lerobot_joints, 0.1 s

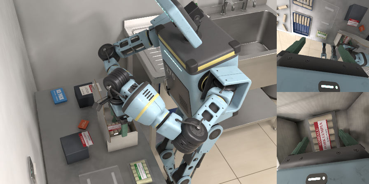R joints 78 23 -101 117 -143 87 -76, 380 -58 45, 41 -2 -91, -7 -100 -1, 101. L joints 111 40 -70 93 99 -115 56, 465 233 403, 0 0 -100, 0 -100 0, 110. Torso joints 499. Base. Camera 731 1056 1329, -29 -69 -67, -92 39 0
{"right_j1.pos": 78.3, "right_j2.pos": 23.3, "right_j3.pos": -101.2, "right_j4.pos": 116.8, "right_j5.pos": -142.9, "right_j6.pos": 87.4, "right_j7.pos": -76.4, "right_grip.pos": 92, "left_j1.pos": 111.3, "left_j2.pos": 40.3, "left_j3.pos": -70.1, "left_j4.pos": 93.1, "left_j5.pos": 99.3, "left_j6.pos": -115.2, "left_j7.pos": 56.1, "left_grip.pos": 100, "t1.pos": 499.4, "forward.pos": 0.0, "left.pos": 0.0, "turn_left.pos": 0.0}

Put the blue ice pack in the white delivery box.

{"right_j1.pos": 80.9, "right_j2.pos": 23.7, "right_j3.pos": -99.0, "right_j4.pos": 119.7, "right_j5.pos": -139.5, "right_j6.pos": 90.2, "right_j7.pos": -76.4, "right_grip.pos": 92, "left_j1.pos": 111.3, "left_j2.pos": 40.3, "left_j3.pos": -70.1, "left_j4.pos": 93.1, "left_j5.pos": 99.3, "left_j6.pos": -115.2, "left_j7.pos": 56.1, "left_grip.pos": 100, "t1.pos": 499.4, "forward.pos": 0.1, "left.pos": 0.0, "turn_left.pos": 0.0}
